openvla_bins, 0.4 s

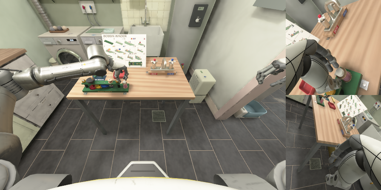R 615 -62 470, 0 67 75, -82 -42 38, 29, tips 15 28 134, 25 73 135, 7 73 135, -11 43 71. L -141 -107 656, -2 66 75, -64 57 -51, 26, tips 15 -29 134, 26 -71 135, 6 -71 135, -11 -45 66. Base. Head 0 48. Camera 512, 0 -67 -75

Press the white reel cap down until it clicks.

128 128 128 128 128 128 71 128 128 128 128 128 128 128 128 128 128 128 128 122 135 133 128 130 126 63 128 128 128 128 128 128 128 128 128 128 129 130 128 128 128 128 128
